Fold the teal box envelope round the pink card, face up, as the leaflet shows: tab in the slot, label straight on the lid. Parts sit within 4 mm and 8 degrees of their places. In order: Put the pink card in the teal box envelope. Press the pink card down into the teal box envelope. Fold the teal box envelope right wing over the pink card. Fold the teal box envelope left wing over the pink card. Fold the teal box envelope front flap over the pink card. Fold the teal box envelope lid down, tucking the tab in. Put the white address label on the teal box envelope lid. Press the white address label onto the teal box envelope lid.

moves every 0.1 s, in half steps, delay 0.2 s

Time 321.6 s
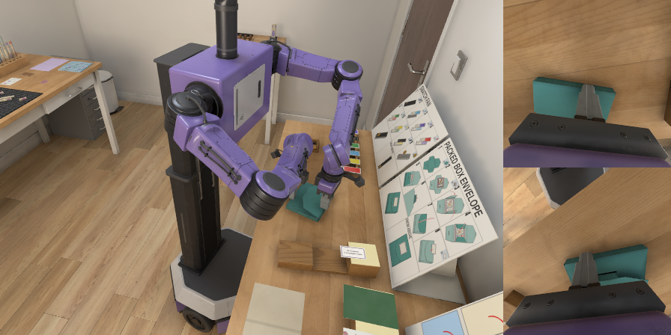C538 R539696464501600500554499584000e510623387 L566695451500600500448500414000e585609527

hold
hold
hold
hold
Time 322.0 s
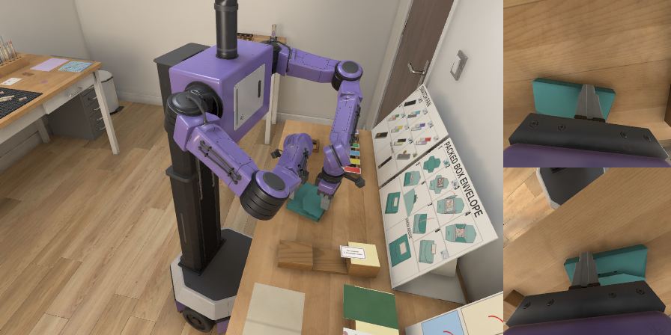C538 R539696464501600500554499584000e510623387 L567695451500600500448500415000e584609526

hold
hold
L500502500
hold
hold
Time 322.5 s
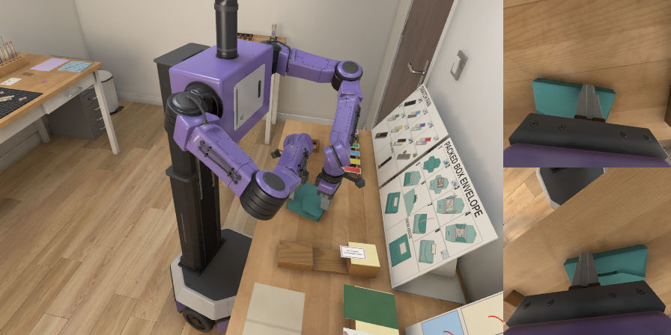C538 R539696464501600500554499584000e510623387 L567695451500600500448500415000e584609526

L500506500
L500508500
hold
R501508498
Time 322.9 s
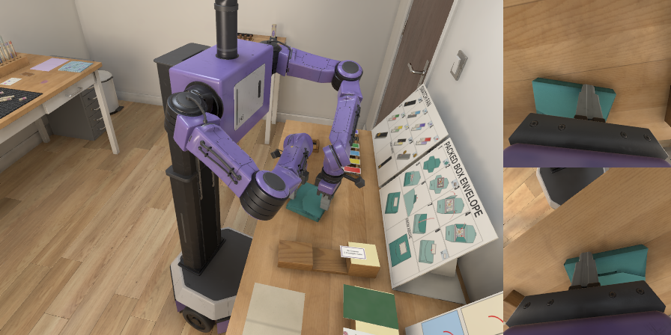C538 R539696464501600500554499584000e510623387 L566695451500600500448500414000e584609526

R501496498 L503498499
R501482498e499496497 L503486499
R501464498e500488496 L507468497
R500454500 L508452495
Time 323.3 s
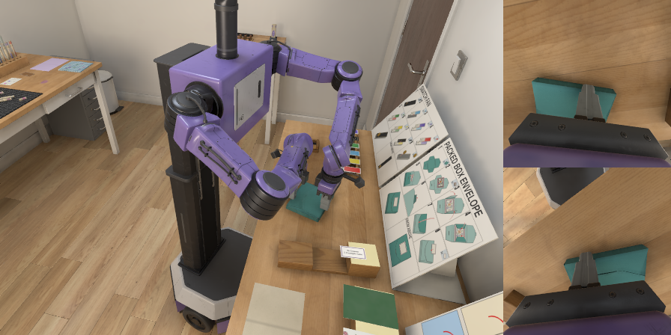C538 R539695463500600500554500584000e510623387 L567695451500600500448500414000e585609527

R497462501 L505458496
R497478501 L504474498
hold
hold
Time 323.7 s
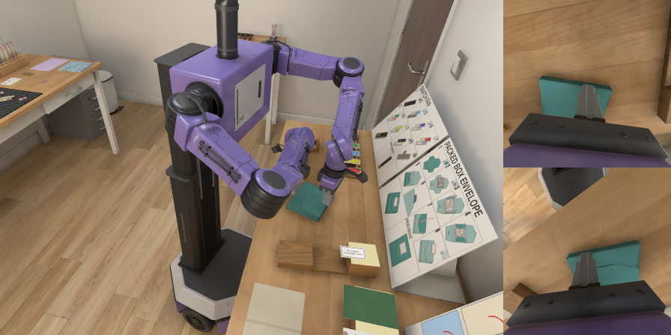C538 R539689464500600500554500584000e510621386 L567688450500600500448500414000e585605527

hold
hold
hold
hold
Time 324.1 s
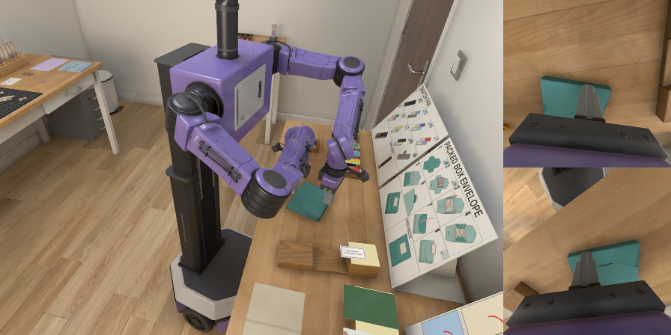C538 R539689463500600500554500584000e510620386 L568688450500600500448500414000e585605527

hold
L497500501
hold
hold
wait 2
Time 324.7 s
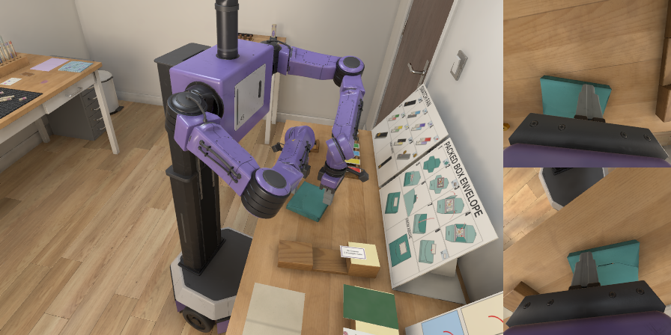C538 R539689463500600500554500584000e510620386 L567688450500600500448500414000e585605527

R507502469 L501502533497500501500
R514506436501498498500 L501504567495500504500
R520508402503496499500 L502508600492500505500e513504612
R522512392504496498500 L504510615491500506500e507506634
R521528400 L503512624491500506500
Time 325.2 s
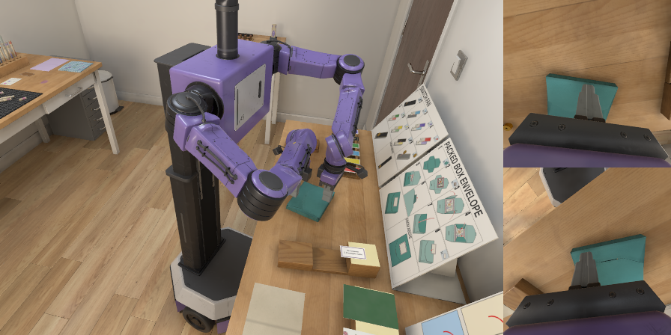C538 R542690454501600501553499585000e506619381 L568689460498600497448496415000e587605536

R519546420501498498500 L504514623491500506500
R512558451e471522487 L501528606492500505500
R507556476500498500500 L498546583
R504540493 L496556549496500502500
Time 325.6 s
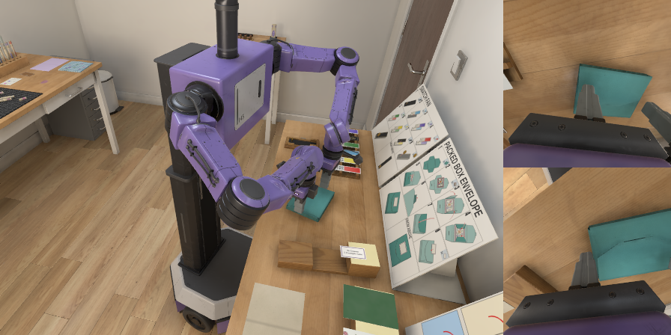C538 R544696442501600502552497585000e497619374 L569692479495600492448491415000e586606558

R503522499 L496556521
R506510509 L494540499
R509504515 L492524490
R511502521 L491510488
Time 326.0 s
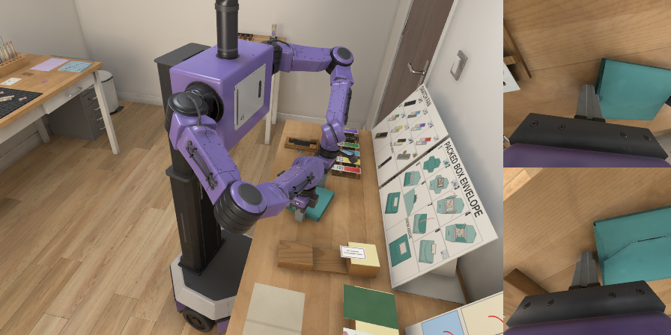C538 R545700441501600502551497586000e497621375 L568699483495599491448489415000e584609563

R508500517
R502498504 L500500500
R495490490 L506492509
R492464483 L508466514
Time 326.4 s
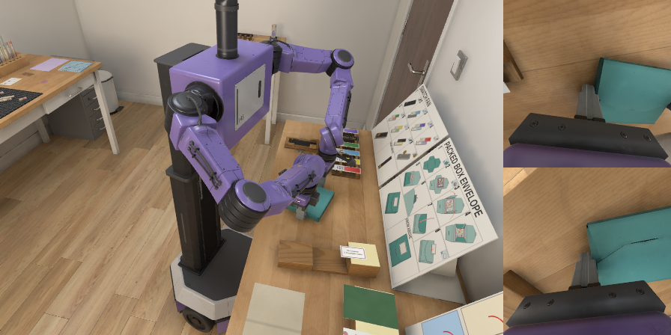C538 R546700444501600502551498586000e499622377 L567700481495599491448489415000e585610561

R489440484 L509440515
R494442491 L507442511
L503464507
R499486497
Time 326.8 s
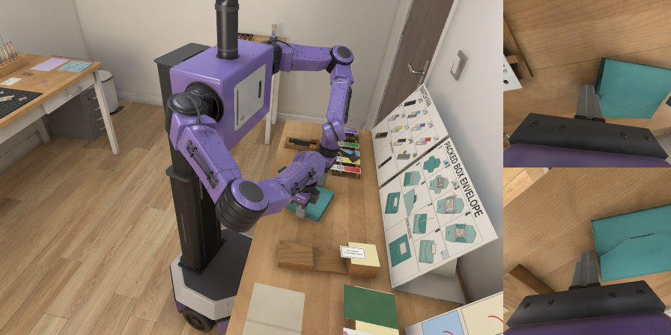C538 R545693441502600503552497586000e497618374 L569694483495599490448489415000e584606565

hold
hold
hold
hold
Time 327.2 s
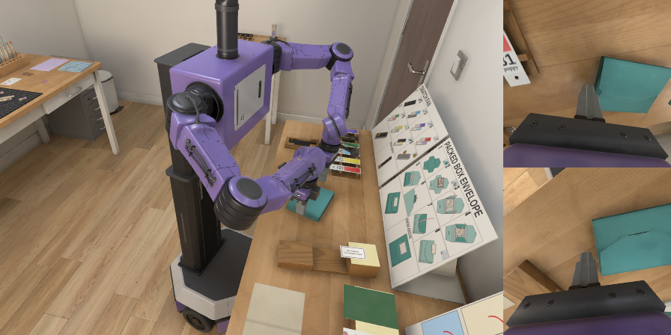C538 R545692441501600503552497586000e497617374 L569692484495599491449489415000e584605566

hold
R497500501
hold
hold
hold
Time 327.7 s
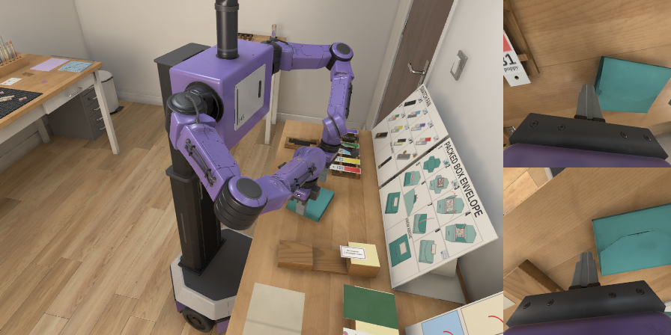C538 R545692441501600502551497586000e497616373 L569692484495599491449489415000e584605566

hold
R500464496496500495500e496488495 L500470500
R500430488494498491500 L503446499501502498522
R492412460490496487500 L516448493504512490500
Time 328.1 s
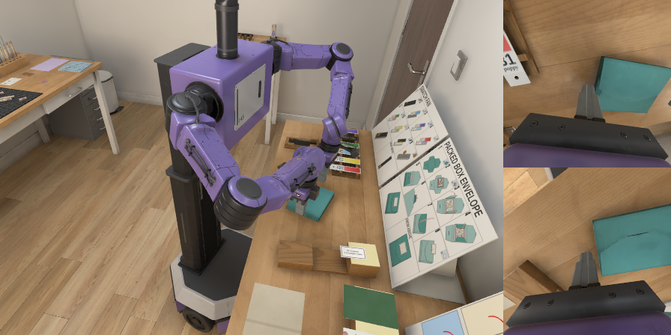C538 R544691441502600502551497586000e496616373 L569691484495599491449489415000e584605566

R483418428488496485500 L528472485507522481500
R475436395486496484500 L541494476510532473500
R471452376485496486500 L548502468512536470500
R467462367485496486500e366466455 L551502466513538468500
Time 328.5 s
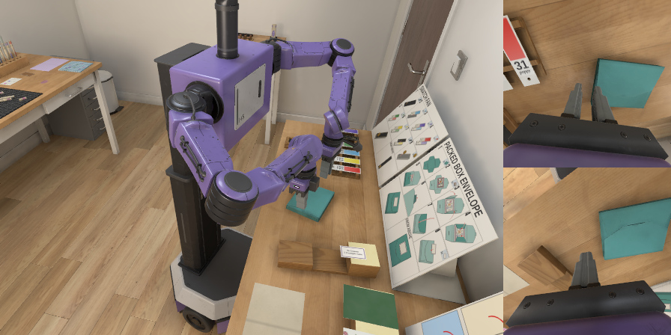C538 R542677430511599495549499587000e488608368 L573685481504600494438497422022e585600563

R465466366485496486500e357476466 L550500465513538468500
R463468365485496486500e349484478 L549496462511538467500
R463468365485496486500 L547494458513536468500
R465470366485496486500 L545492453513536468500
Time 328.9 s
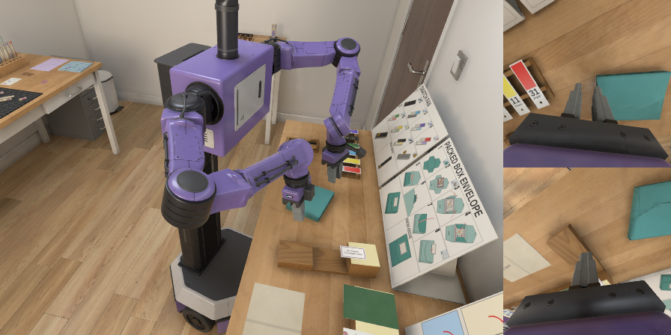C538 R537672411518598489548501588000e467603362 L580686476518598498426512434022e587597552

R466470371487496487500 L543490449514534466500
R471474391488496488500 L541486445512534465500
R477480415492498490500 L539484444512534465500
R486486447 L537480440515534464500
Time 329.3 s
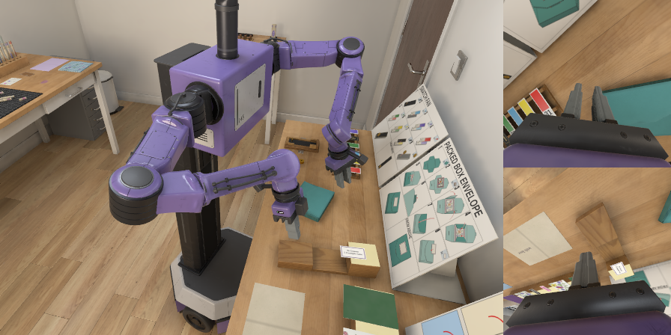C538 R531667389526595482545504589000e444602363 L588684467537593500418533453022e587593540

R493494472497500498500 L534478437515534464500
L529476431515532464500
L525474429514532462500
L518470424514530462500
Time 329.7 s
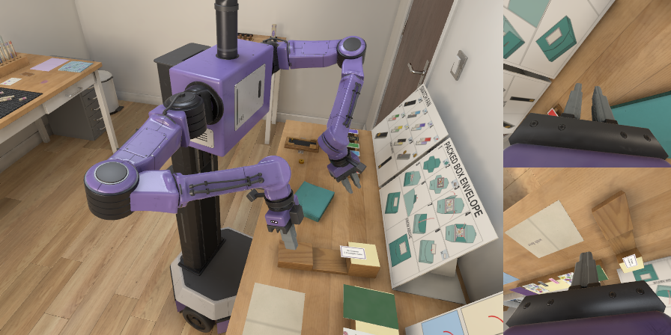C538 R530666384528594481545505589000e437602365 L593681457554584498419552472022e584589527

L512468423514530462500
L507464420515528460500
L500462416515528460500
L492458413513526459500
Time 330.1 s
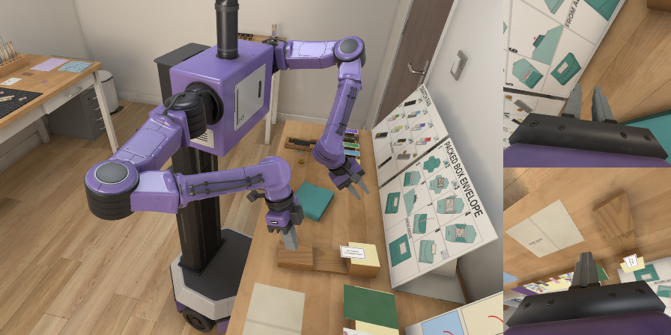C538 R530666384528594480545505589000e437602365 L595676447568573495427567487022e578585513

L485454411513524459500
L477456415512520461500
L474458423510518464500e440502430
L479470447507512474500e460508454
